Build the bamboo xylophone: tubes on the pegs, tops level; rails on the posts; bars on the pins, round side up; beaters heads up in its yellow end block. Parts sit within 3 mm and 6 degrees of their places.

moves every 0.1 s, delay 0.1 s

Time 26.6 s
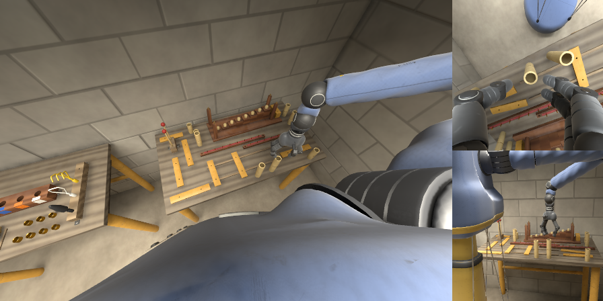C558 R573670350500600500401500517057t500459677i515539678m485539678e665535331 E484558

R498498498
hold
R498498498
hold
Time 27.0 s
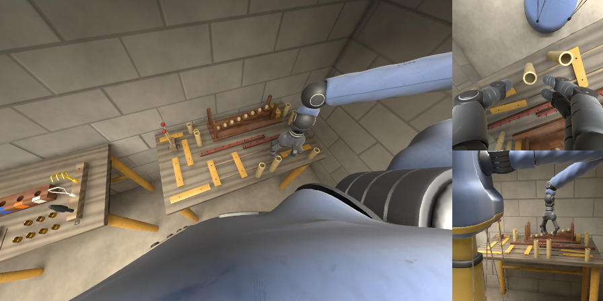C558 R572670349500600500401500517057t500459677i515539678m485539678e665535331 E484558

hold
hold
R497509498t500505500i500495500m500495500e503509498
R496520498e501516501
R497527498t500505500e498517504
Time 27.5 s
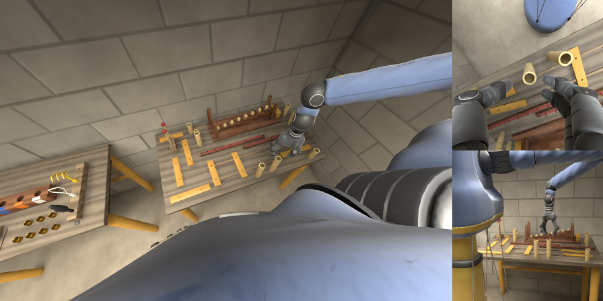C558 R571674349500600500401500517053t500461677i515537678m485537678e664538333 E484558

R499526499t500506499i500495499m500495499e497513505
R499519499t500501500i500499500m500499500e500511499
R499509498
R500503498t500499500
